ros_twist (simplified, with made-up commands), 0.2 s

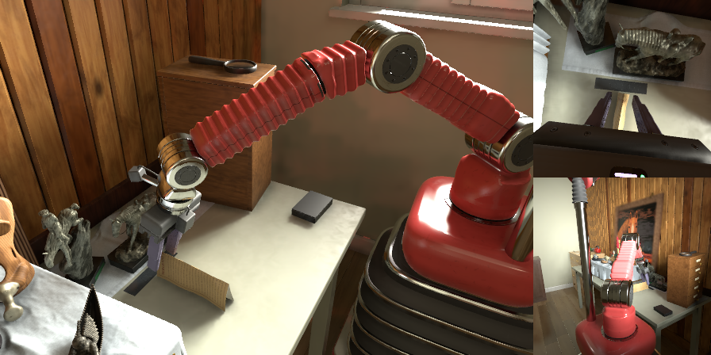R 619 494 799, 30 0 -95, -1 -100 0, 48. Camera 124 983 1416, 38 -76 -53, -89 -46 2

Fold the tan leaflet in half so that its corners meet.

twist: {linear: {x: -0.065, y: 0.001, z: -0.001}, angular: {x: -0.01, y: 0.01, z: -0.17}}
gripper: {position: 0.048}
